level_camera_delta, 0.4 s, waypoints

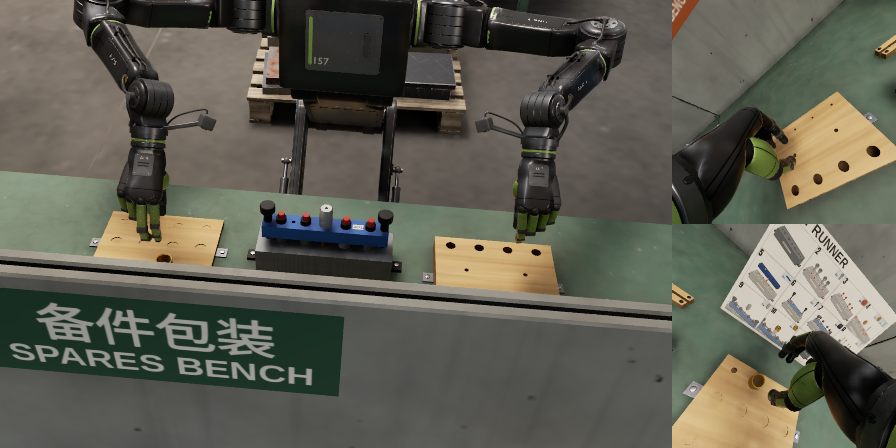R -287 941 1008, 0 100 0, -8 0 -100, 53, tips 15 13 124, 24 81 125, 7 81 126, -9 40 66, -22 39 60. L 374 941 1015, 1 100 0, 8 0 100, 11, tips 14 -28 124, 15 -65 125, 7 -44 74, -10 -40 66, -22 -39 59. Base. Camera 1869, 3 68 73, 100 -4 0

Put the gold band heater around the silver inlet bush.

R501576500500500500500t500499500i500501500m500501500r500500500l500500500 L500500500t500500500i500500500m500500500r500500500l500500500
